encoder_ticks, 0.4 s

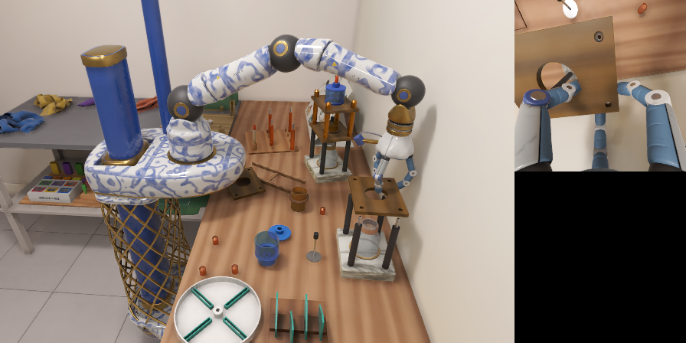R joints 1 57 -36 55 28 76 -80, 640 -177 227, -2 -3 -100, 64 77 -3, 54, tips 0 -39 146, 29 17 146, -28 16 146. Torso joints 587. Base. Camera 368 -997 762, -8 84 -53, 100 9 -1
2055,2696,1640,2672,2371,2917,1139,54,0,-39,146,29,17,146,-28,16,146,587,0,0,2048

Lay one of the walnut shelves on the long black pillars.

2055,2700,1642,2675,2372,2910,1140,39,0,-16,138,7,-1,135,-6,-1,135,587,0,0,2048
